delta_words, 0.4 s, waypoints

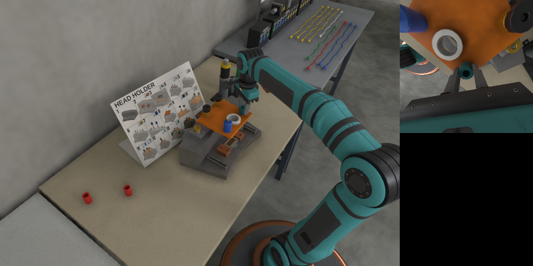R 182 752 865, 0 100 0, -41 0 91, 29. Base. Camera 949, 0 72 70, 100 -1 0

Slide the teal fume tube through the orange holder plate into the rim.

R down 2 near 1 tipaway 0 open 11 B500500500
